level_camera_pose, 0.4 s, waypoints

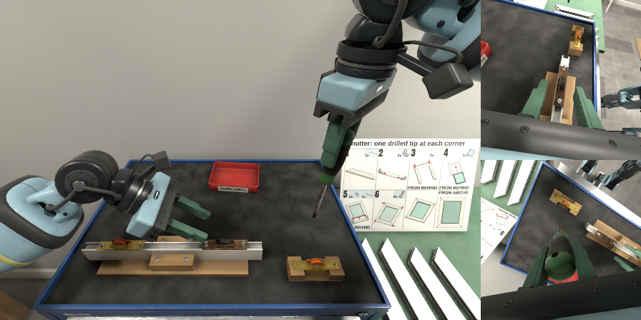R 148 197 271, 0 100 0, -73 0 -69, 33. L -76 361 257, 77 63 1, 0 2 -100, 40. Base. Head 0 38. Camera 480, 0 61 79, 100 0 0
R537549318500600500427500431033 L481590314577563501500502400040 B500500500 E500500

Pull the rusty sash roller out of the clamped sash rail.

R560550321501600499427500431001 L486592313576565501500502400040
